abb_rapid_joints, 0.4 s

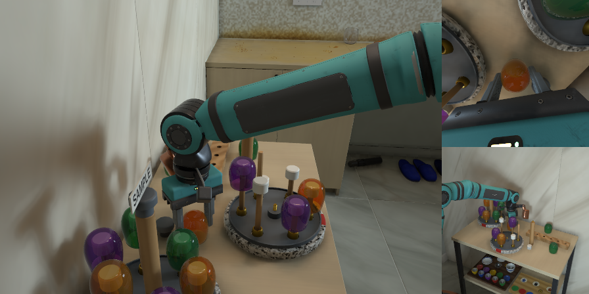R joints 19 10 103 0 67 37, 700 -218 814, 0 0 -100, 83 56 0, 56. Camera 620 371 1316, 4 -88 -47, -100 -4 0
MoveAbsJ [18.8,10.4,103.0,0.0,66.7,37.2], vmax, fine, tool0;
g_MoveTo 55.7;

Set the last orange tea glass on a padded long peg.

MoveAbsJ [18.8,9.2,101.0,0.0,69.6,32.6], vmax, fine, tool0;
g_MoveTo 53.3;
